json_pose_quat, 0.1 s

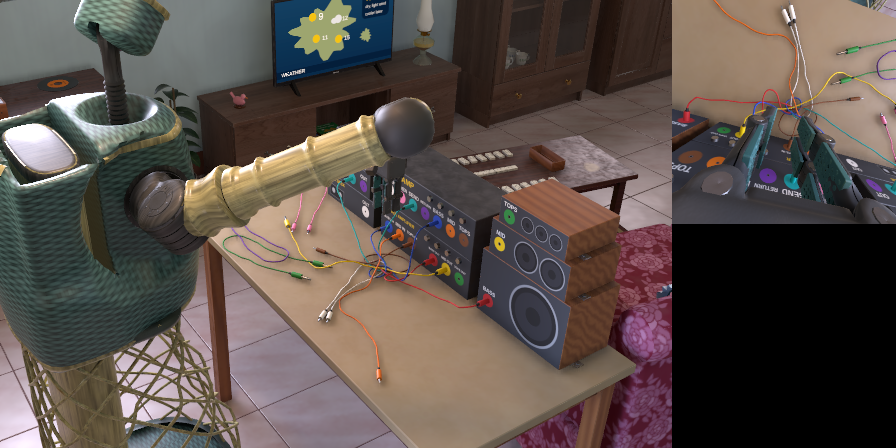R 679 -164 252, 0 -1 -100, 2 100 -1, 30. Base. Camera -526 -1670 1350, 49 70 -52, 83 -56 1
{"arm": {"position": [0.679, -0.164, 0.252], "rotation": [0.002, -0.012, -1.000, 0.005], "gripper": 0.030}, "base": [0.000, 0.000, 0.000]}

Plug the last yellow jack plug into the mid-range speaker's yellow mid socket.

{"arm": {"position": [0.671, -0.102, 0.248], "rotation": [0.003, -0.012, -1.000, 0.001]}}
